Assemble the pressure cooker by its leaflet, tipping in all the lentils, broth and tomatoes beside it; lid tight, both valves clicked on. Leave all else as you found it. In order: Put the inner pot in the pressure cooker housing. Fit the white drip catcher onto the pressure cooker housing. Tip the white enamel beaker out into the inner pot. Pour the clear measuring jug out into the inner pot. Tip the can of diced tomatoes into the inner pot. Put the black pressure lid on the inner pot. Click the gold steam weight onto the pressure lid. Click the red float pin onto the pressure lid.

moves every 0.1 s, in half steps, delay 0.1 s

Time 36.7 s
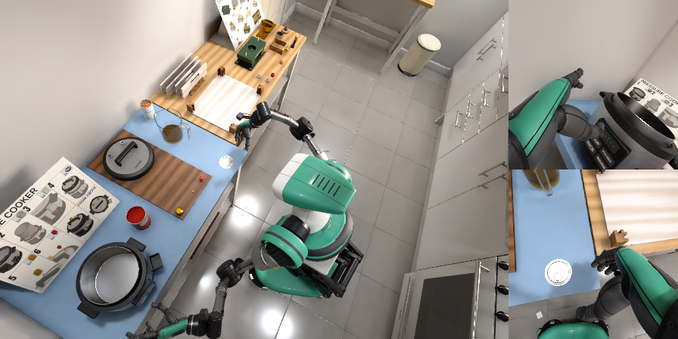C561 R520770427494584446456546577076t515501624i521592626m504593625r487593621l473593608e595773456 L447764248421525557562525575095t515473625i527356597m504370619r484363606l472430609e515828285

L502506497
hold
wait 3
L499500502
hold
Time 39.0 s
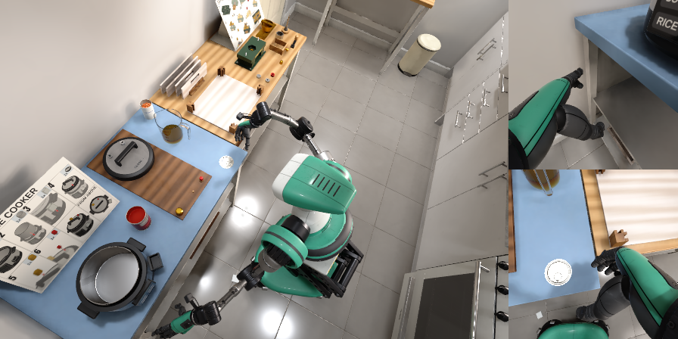C561 R520770427494584446456546577076t515501624i521592626m504593625r487593621l473593608e595773456 L460826248464586536565495576095t515473625i527356597m504370619r484363606l472430609e542844283

L531620522487510459500
L534620525490512458500
L537620527493516461500
L539618531493518464500
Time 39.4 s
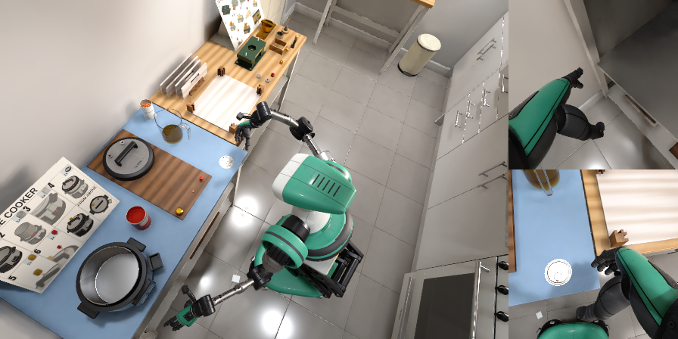C561 R520770427494584446456546577076t515501624i521592626m504593625r487593621l473593608e595773456 L469853253495595530568481571095t515473625i527356596m504370619r484363606l472430609e554847284

L541616535492520465500e560502486
L546614539493522467500e570488451
L548612543495524468500e568472424
L551610546498526470500e552470434
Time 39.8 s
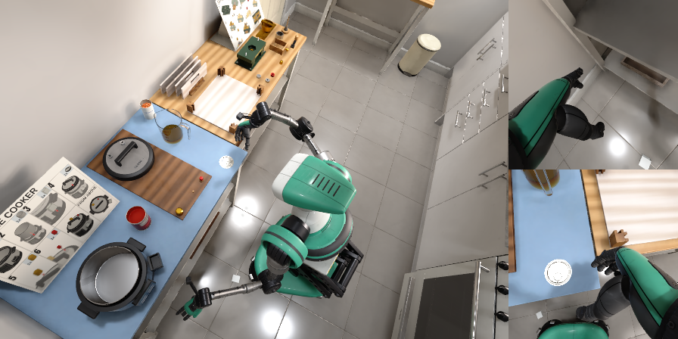C561 R520770427494584446456546577076t515501624i521592626m504593625r487593621l473593608e595773456 L479878261524594523572467561095t515473625i527356596m504370619r484363606l472430609e567845275

L554608548500530472500e535482469
L556606552500532474500e524496496
L558604556502534476500e519496495
L561602559503534477500e514490483
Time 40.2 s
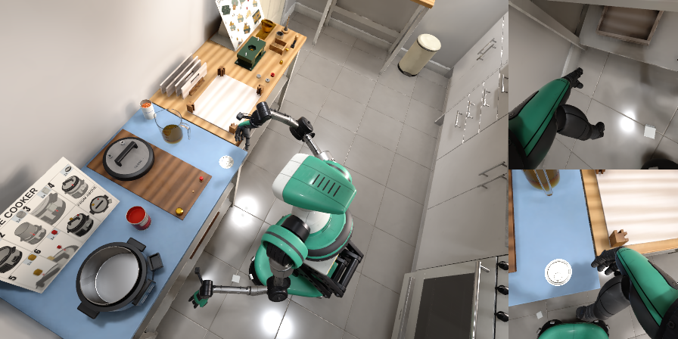C561 R520770427494584446456546577076t515501624i521592626m504593625r487593621l473593608e595773456 L494904274550586513576450540095t515473625i527356596m504370619r484363606l472430609e573842271

L562598560505536481500e509492489
L567596561507540482500
L568594562508542483500
L568590562508544483500
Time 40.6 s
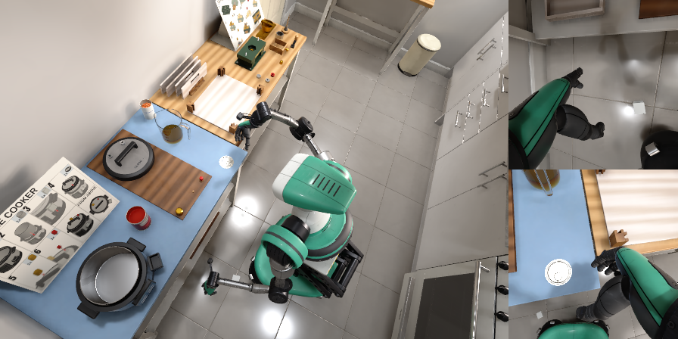C561 R520770427494584446456546577076t515501624i521592626m504593625r487593621l473593608e596773456 L510925286563577499577437514095t515473625i527356596m504370619r484363606l472430609e575842270

L565582557510542487500
L558572549509538492500
L548558539508532493500
L539544531507526495500
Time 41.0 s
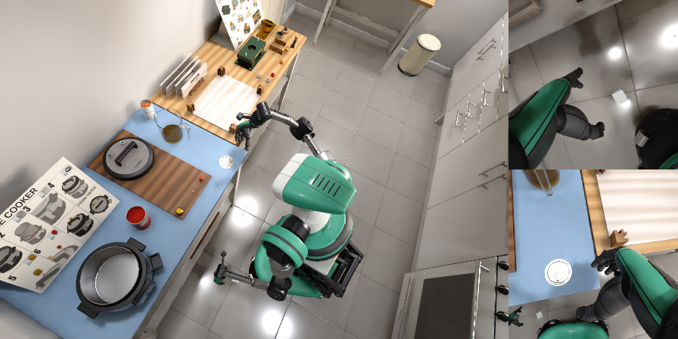C561 R520770427494584446456546577076t515501624i521592626m504593625r487593621l473593608e596773456 L521938295567573487573432492095t515473625i527355596m504370619r484363606l472430609e574843273

L531532522505520497500
L522524517504514498500i500499499
L511512509
L503504502
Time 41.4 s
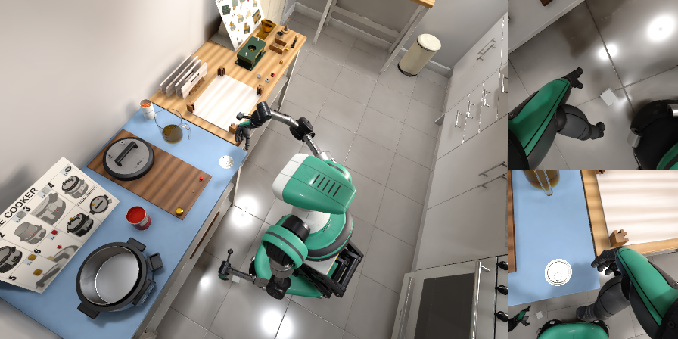C561 R520770427494584446456546577076t515501624i521592626m504593625r487593621l473593608e596773456 L526944298567572482570431482096t515473625i527355595m504370619r484363606l472430609e574844275

hold
Li500501500
R503498500
R506488499505496504500 Li500501501
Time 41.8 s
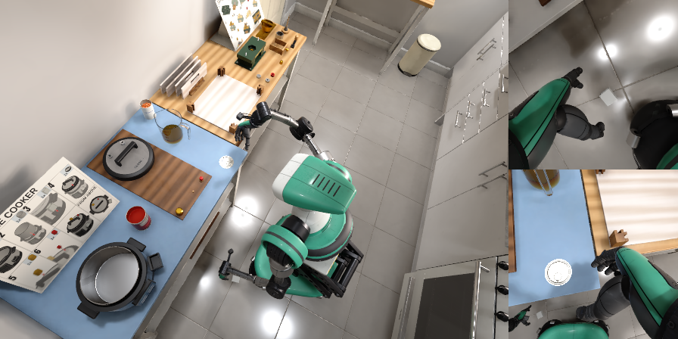C561 R520770427494584447455545577076t515501624i521592626m504593625r487593621l473593608e596773456 L526944298567572482570431482095t515473625i527356596m504370619r484363606l472430609e574844275

R512476502512492507500e515478507
R520462503520486513500e531460512
R527450504525480517500e547448515 Li500501501
R533436503532476521500e558440513
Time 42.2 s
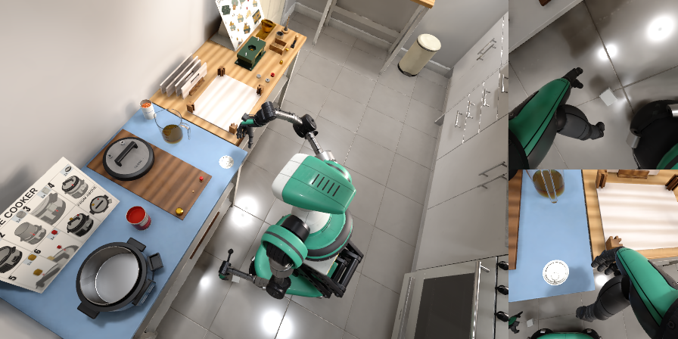C561 R525761428490591460442527577076t515501624i521592626m504593625r487593621l473593608e602765458 L526944298567572482570431482095t515473625i527357597m504370619r484363606l472430609e574844275

R539428503537472524500e564438510
R542424505538470526500e565450508
R543424507538470526500
R542424505540470527500
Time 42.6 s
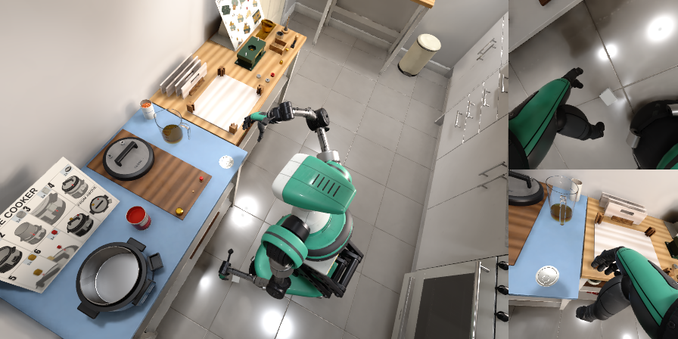C561 R532747430480596482426498567076t515501624i521592626m504593625r487593621l473593608e615755460 L526944298567572482570431482095t515473625i527357597m504370619r484363606l472430609e574844275

R542426505540470527500
R542426505538470526500
R541430507537472524500
R536438506534474522500
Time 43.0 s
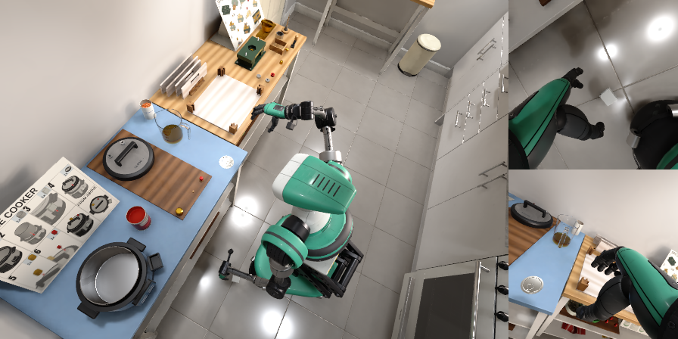C561 R540731432464593504417466544076t515501624i521592626m504593625r487593621l473593608e623754461 L526944298567572482570431482095t515473625i527357597m504370619r484363606l472430609e574844275

R530448504528478520500
R523462503520484513500e529502502
R516474502514490508500
R509486502
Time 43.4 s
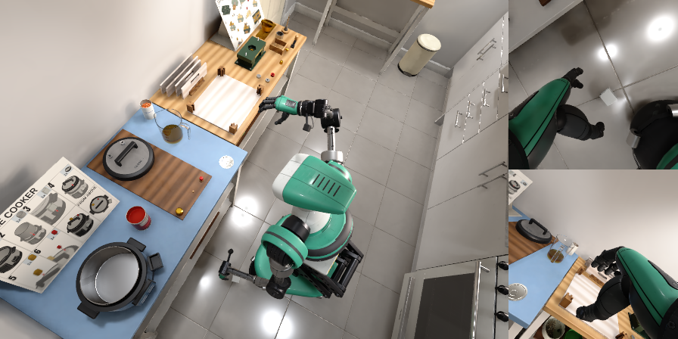C561 R545722433453587515417450525076t515501624i521592626m504593625r487593621l473593608e629754462 L526944298567572482570431482095t515473625i527357597m504370619r484363606l472430609e574844275

R502496501502498501500
R500500500
hold
hold
hold
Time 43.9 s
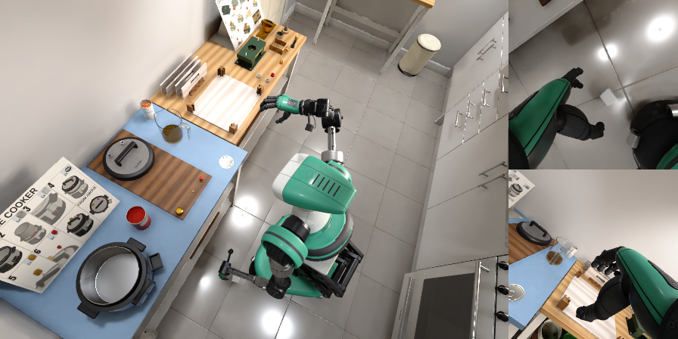C561 R545722433452587514417450525076t515501624i521592626m504593625r487593621l473593608e629754462 L526944298567572482570431482095t515473625i527357597m504370619r484363606l472430609e574844275

B502498502
B508494508
B517489517
L500500500 B525485525
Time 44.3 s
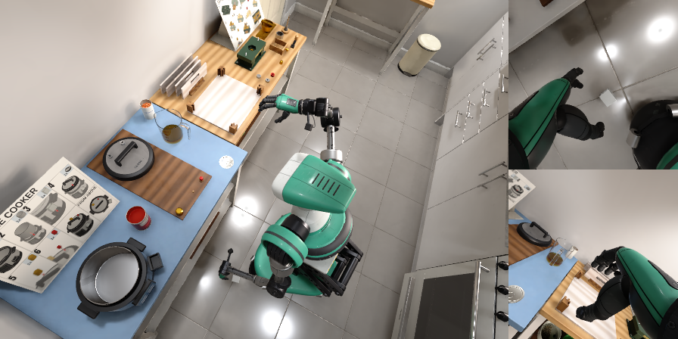C561 R540722435452587513416450522076t515501624i521592626m504593625r487593621l473593608e625754466 L525943300567572484571431484095t515473625i527357597m504370619r484363606l472430609e574844277

R495504506500500500500 B531482530
R499500502 B533480533
B533479534
R501498498 B530481531
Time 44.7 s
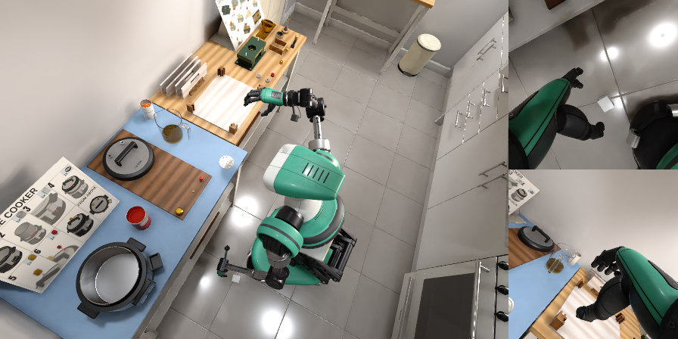C561 R525722441451587509415450515076t515501624i521592626m504593625r487593621l473593608e605755480 L522944305568572490572431491095t515473625i527357597m504370619r484363606l472430609e572844287

B525485525
B518489518
hold
hold
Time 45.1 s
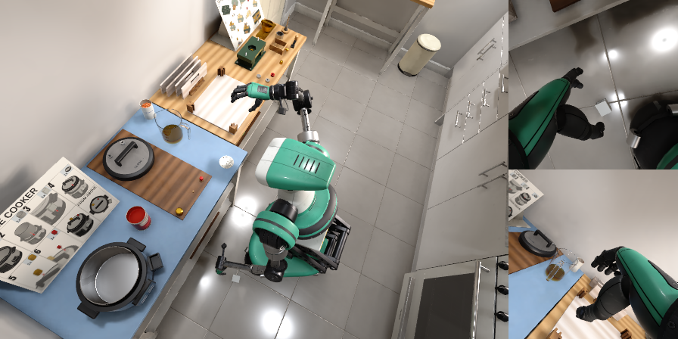C561 R515722445451587506414450510076t515501624i521592626m504593625r487593621l473593608e593755487 L519944308569572494572431495095t515473625i527357597m504370619r484363606l472430609e571844293

hold
hold
hold
hold
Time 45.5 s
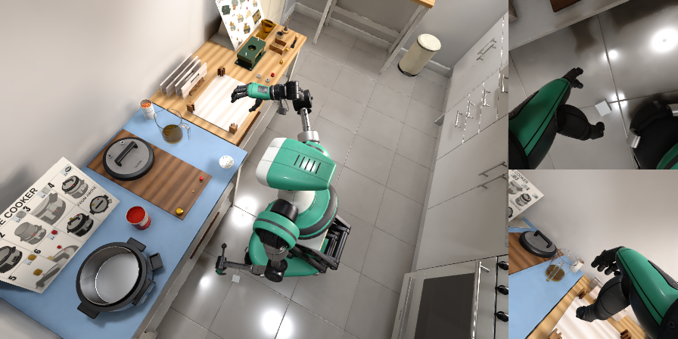C561 R515722444450587506414450510076t515501624i521592626m504593625r487593621l473593608e593755487 L520944308569572494572431494095t515473625i527357597m504370619r484363606l472430609e571844293

hold
hold
hold
Li499503504m500505502r500504503l500504500
Li498506508r502516511l502516497
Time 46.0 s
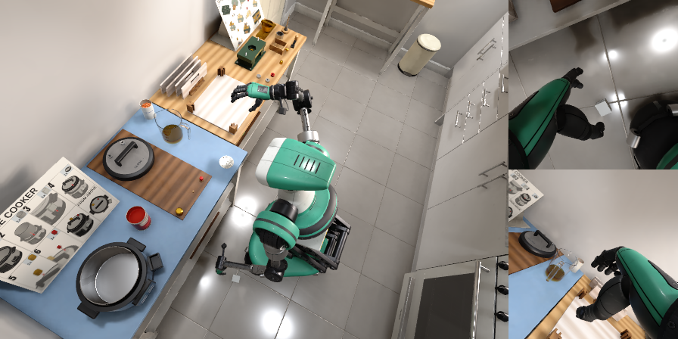C561 R515722444450587506414450510076t515501624i521592626m504593625r487593621l473593608e593755487 L519944308569572494572431494094t515473625i527357598m504371620r484364607l472431609e571844293

Li497505507r502517511
Li497515513r501518510l504514495
Li499516512r499519508l505513494
Li501516511r496520506l505513493
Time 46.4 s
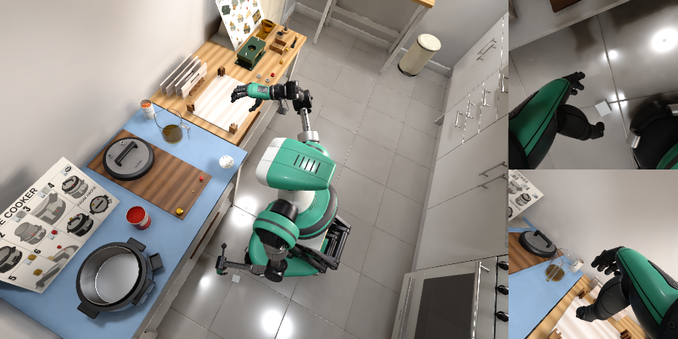C561 R515722444450587506414450510076t515501624i521592626m504593625r487593621l473593608e593755487 L520944308569572494572431494084t515473625i523372612m504375621r485388621l476451604e571844293

Li504518509r497520505l505512492
Li504518508r499520503l505511491
Li503519507r502520501l504510490
Li500519505r502519500l503509489
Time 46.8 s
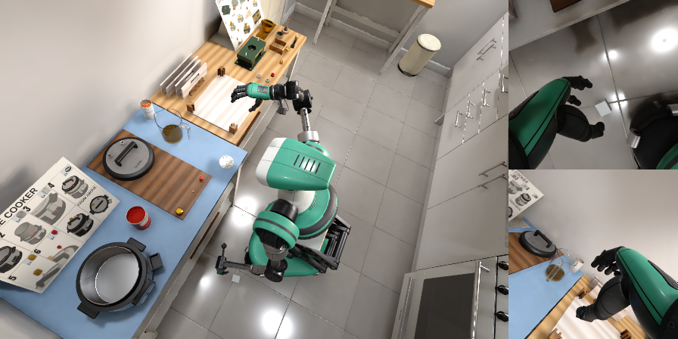C561 R515722444450587506414450510076t515501624i521592626m504593625r487593621l473593608e593755487 L520944308569572494572431494073t515473625i528395623m504375621r483414626l483466593e571844293

Li499519503r503519498l502506491
Li498519502r502519496l501504493
Li498519500r503518495l501502494
Li497519499r502517494l500501495
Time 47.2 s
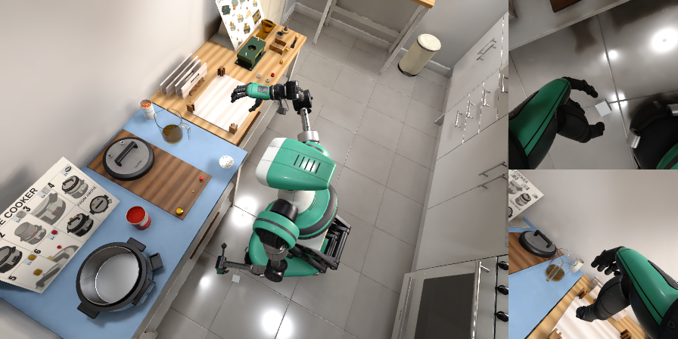C561 R515722444450587506414450510076t515501624i521592626m504593625r487593621l473593608e593755487 L520944308569572494572431494062t515473625i526417626m504375621r486436623l484473583e571844293

Li497518497r502517492l500500495
Li497518496r502516491l500500496
L501500498i498517494r502515490l500499496
Li498517493r502514489l500499496
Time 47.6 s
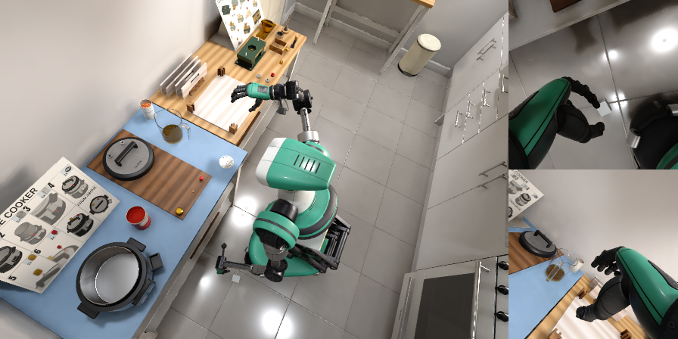C561 R515722444450587506414450510076t515501624i521592626m504593625r487593621l473593608e593755487 L520944308569572494572431494050t515473625i522441623m504375621r489458613l485473576e571844293

Li498516492r502513488l499499496
Li498515490r502511487l499499495
L505506497500502500500i498513490r502509488l499499495
L516520490500504500500i499509492r501505490l499499495
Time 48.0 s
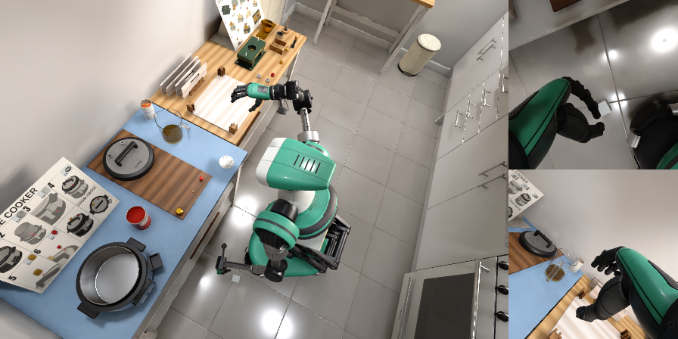C561 R515722444450587506414450510076t515501624i521592626m504593625r487593621l473593608e593755487 L520944308569572494572431494040t515473625i520461611m504375621r492474597l484472570e571844293

L529538480502506501500i499505493r500502492l499499495
L540552473502508501500i500503494r500500494l499498496
L545560469500510503500i500502494r500500494l499498496
L547562471500510503500i500502494r500499494l499498496
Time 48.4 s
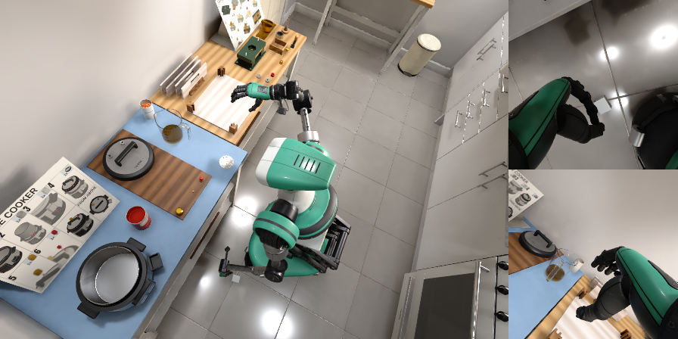C561 R515722444450587506414450510076t515501624i521592626m504593625r487593621l473593608e593755487 L526953303568573491572431490037t515474625i519468603m504375621r492477586l482470564e571844293

L541560474502508501500i500502494r500499494l499498496
L532558479500506500500i499502494r500499495l499497496
L521554486499504502500i499502494r500499495l499497497
L515548494i500502494r500498495l499497497
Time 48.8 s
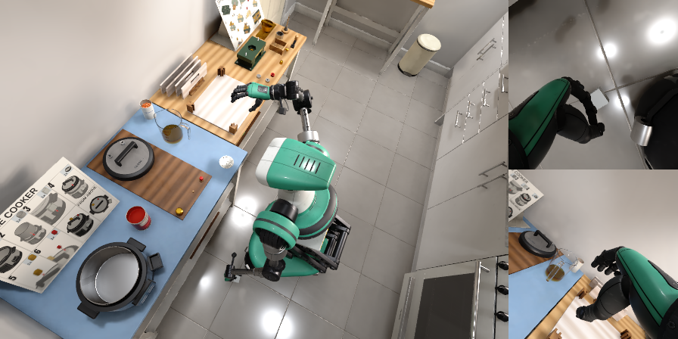C561 R515722444450587506414450510076t515501624i521592626m504593625r487593621l473593608e593755487 L535968297567573487571431486037t515475625i519469596m504375621r492476578l481466558e565846295

L508542499i500501494r500498495l499497497
L506538499i500501494r499498495l499497497
L503528500i500501494r499498495
Li500501494r499497495
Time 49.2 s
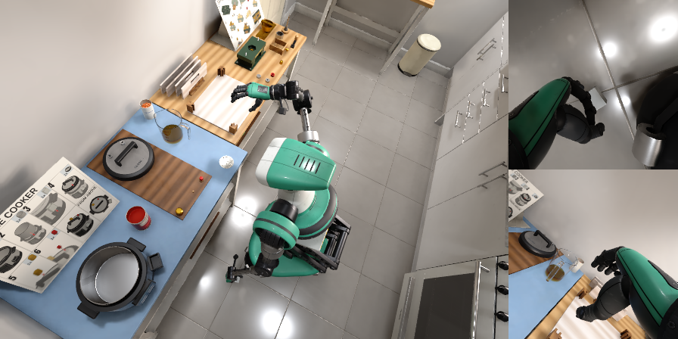C561 R515722444450587506414450510076t515501624i521592626m504593625r487593621l473593608e593755487 L536976297567573487572432486037t515474625i519470590m504375621r491473571l479462555e556848301

L500502500i500500494r500497496
Li500500494r500497496
Li500499494r500497496
L503504500i500499495r500497496
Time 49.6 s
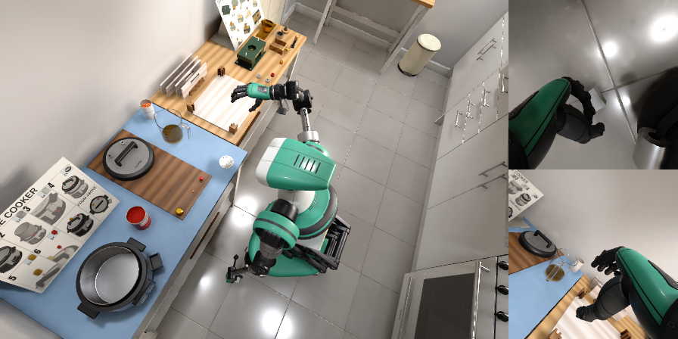C561 R515722444450587506414450510076t515501624i521592626m504593625r487593621l473593608e593755487 L536976297567573487572432486036t515474625i519470583m504375621r491470566l479462554e555848301

L507512498i500499495r499497496
L510516497i500498495r499496496
L510516497i500498495r499496497
L512512497i500498496r500496497
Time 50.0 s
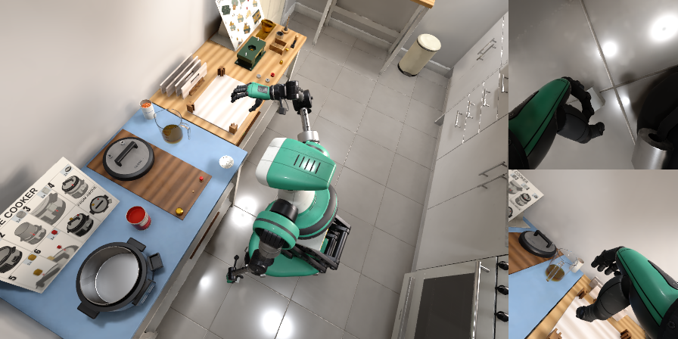C561 R515722444450587506414450510076t515501624i521592626m504593625r487593621l473593608e593755487 L538979296567573486572432486037t515474625i519467575m504375621r490465560l479462554e550848304

L512506497i501498496r500498498
L512502497i501497496
L511498499501500498500i501497496
L510492497502500497500i500497496
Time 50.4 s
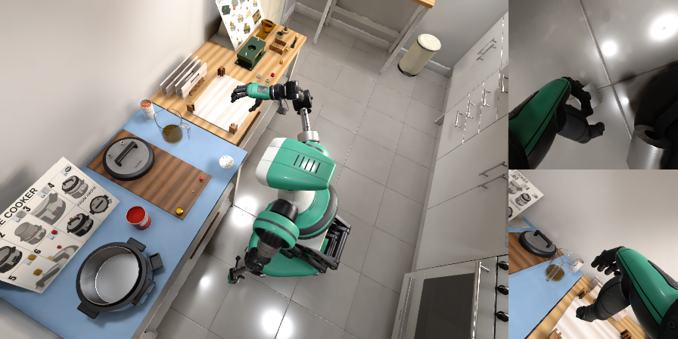C561 R515722444450587506414450510076t515501624i521592626m504593625r487593621l473593608e593755487 L540980296567573486572432486039t515473625i520464571m504375621r490463559l479462554e549848304

L508488496502500494500i500497496
L504486495501500493500i500497496
L505486497501500493500i501497497
L508486496502500494500i501497498
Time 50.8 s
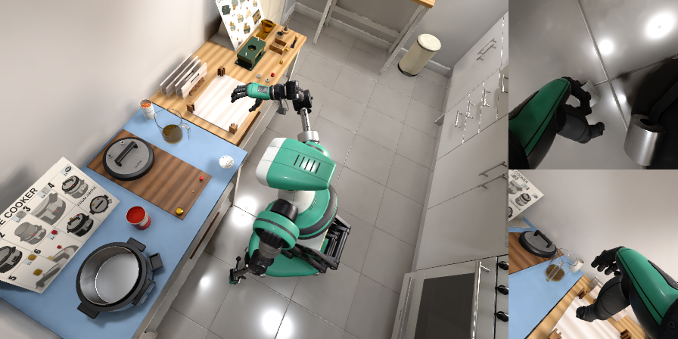C561 R515722444450587506414450510076t515501624i521592626m504593625r487593621l473593608e593755487 L542977295570570487568429485041t515473625i520460565m504375621r490463559l479462554e554848302

L508486496502500494500
L508488496502500491500i500499499
L508488496502500491500
L508488496502500494500
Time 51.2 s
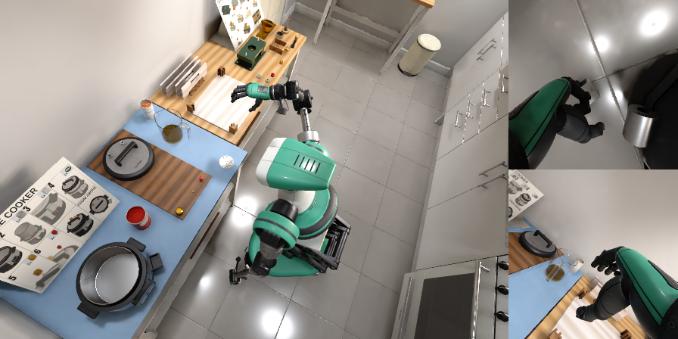C561 R515722444450587506414450510076t515501624i521592626m504593625r487593621l473593608e593755487 L544975294574566488564425483042t515473625i521458564m504375621r490463559l479462554e556847299

L509488495502500494500
L508492496502500494500
hold
L500498500
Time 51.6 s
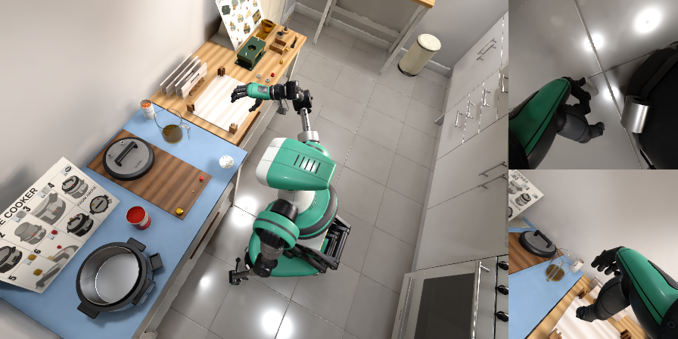C561 R515722444450587506414450510076t515501624i521592626m504593625r487593621l473593608e593755487 L546973294576564489562423483042t515473625i521458563m504375621r490463559l479462554e557847298

hold
hold
L504496498501500496500
L509494495501502493500
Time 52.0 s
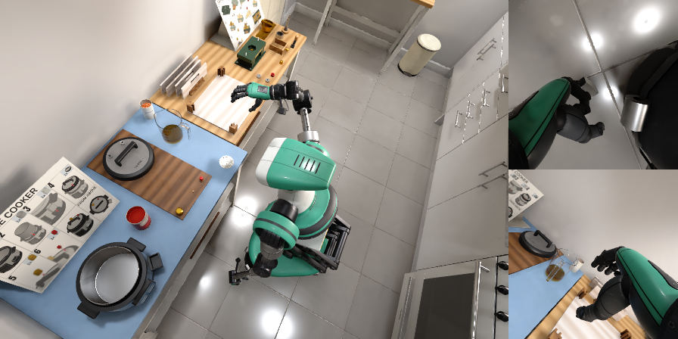C561 R515722444450587506414450510076t515501624i521592626m504593625r487593621l473593608e593755487 L546972294577563489561422482042t515473625i521458563m504375621r490463559l479462554e557847298

L511492493501502493500
L512492494502500491500
L511492496502500491500
L511494496502500491500
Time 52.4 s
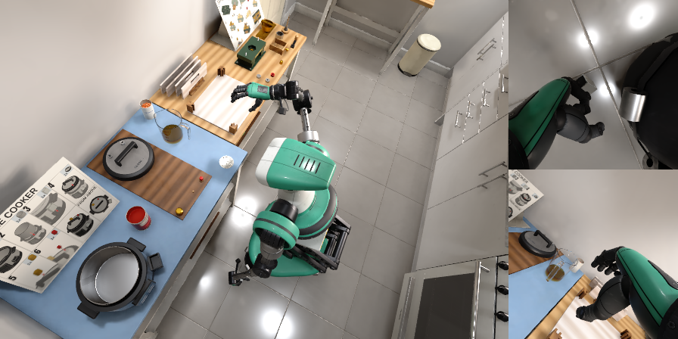C561 R515722444450587506414450510076t515501624i521592626m504593625r487593621l473593608e593755487 L548971292581558489556419481042t515473625i521458563m504375621r490463559l479462554e556847297

L511496496501500493500
L511496496502500494500
L511494496
L510494497501500498500
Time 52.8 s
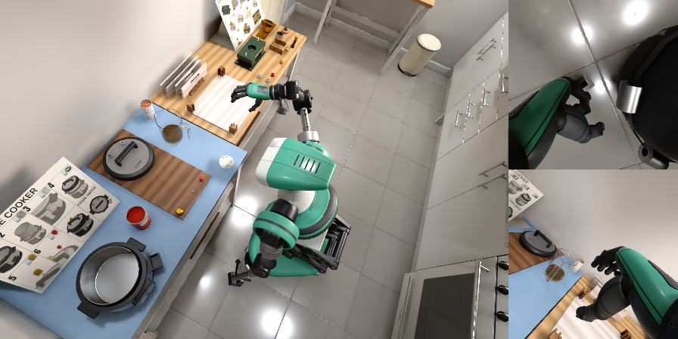C561 R515722444450587506414450510076t515501624i521592626m504593625r487593621l473593608e593755487 L551970291583555489552417480042t515473625i521458563m504375621r490463559l479462554e556847297

L510494497
L507494498
L506492499
L502488501
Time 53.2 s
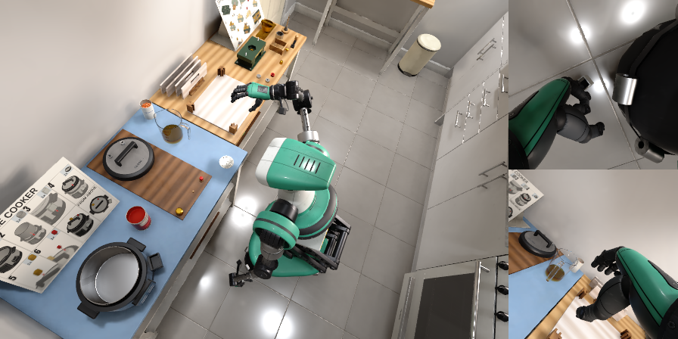C561 R515722444450587506414450510076t515501624i521592626m504593625r487593621l473593608e593755487 L552969291583554490552417480042t515473625i521458563m504375621r490463559l479462554e559846296

L500486500
L496484499
L493480499
L492478501
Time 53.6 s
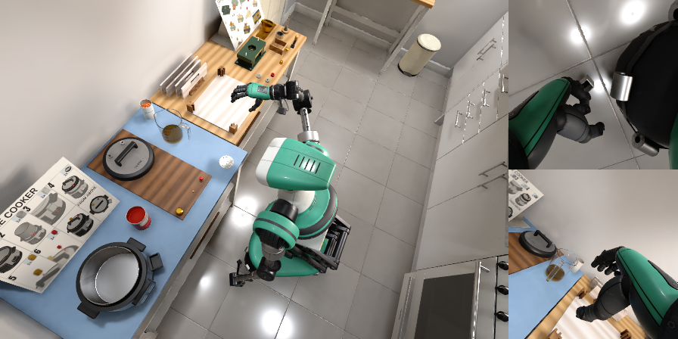C561 R515722444450587506414450510076t515501624i521592626m504593625r487593621l473593608e593755487 L552965291583555490552417480042t515473625i521458563m504375621r490463559l479462554e564845293

L492478501
L492478501
L494486501
L500494500500500497500
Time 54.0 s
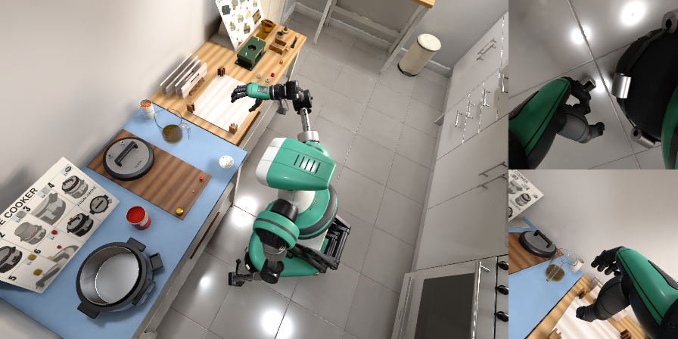C561 R515722444450587506414450510076t515501624i521592626m504593625r487593621l473593608e593755487 L550961291583555490552417480042t515473625i521458563m504375621r490463559l479462554e567844291

hold
hold
Li500503504m500490496r500502507
Li500502505m500486493r500500510
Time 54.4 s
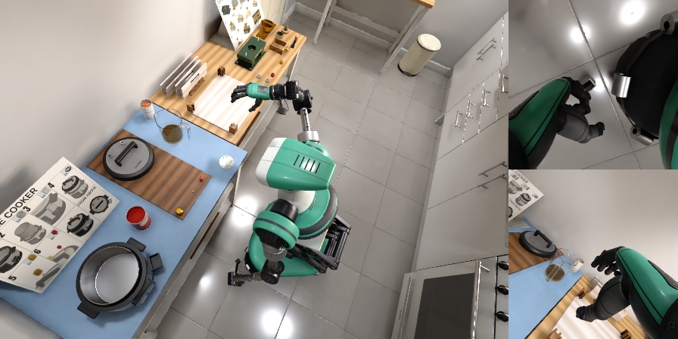C561 R515722444450587506414450510076t515501624i521592626m504593625r487593621l473593608e593755487 L550960291584554489551416480043t515473625i521459564m504373620r491463560l479462554e566844291

Li501501507m500487493r499499510
Li501498510m500491494r498498511
Li501498510r498497511
Li501496510r499496511
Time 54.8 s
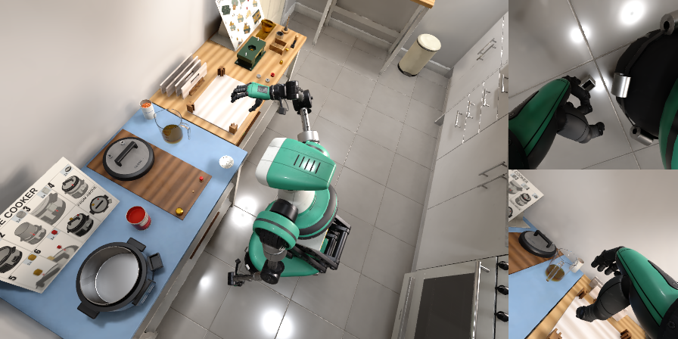C561 R515722444450587506414450510076t515501624i521592626m504593625r487593621l473593608e593755487 L550960291584554489551416480050t515473625i522459576m504358612r489462575l479462554e566844291

Li500495510r500495511
Li500494510r500494511
Li499493510r500493510
Li500492509r500492510
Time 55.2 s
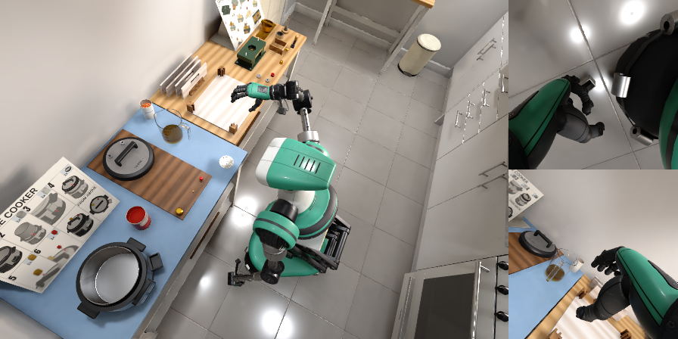C561 R515722444450587506414450510076t515501624i521592626m504593625r487593621l473593608e593755487 L550960291584554489551416480054t515473625i522452589m504357612r489455590l479462554e566844291

Li499491509r500491510
Li500490508r500490509
Li500489508r500488508
Li500490507r500488508 B493500500
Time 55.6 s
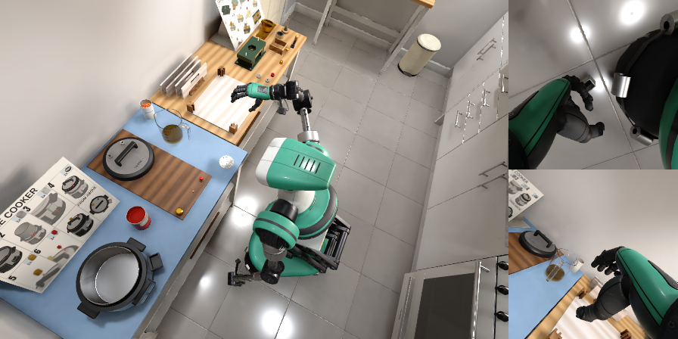C561 R515722444450587506414450510076t515501624i521592626m504593625r487593621l473593608e593755487 L550960291584554489551416480060t515473625i521440600m504357612r489443602l479462554e566844291

Li500493506r500487507 B480501500
Li500495505r499486506 B466502500
Li500496505r499485504 B455503500
Li500496504r499485503 B446503500
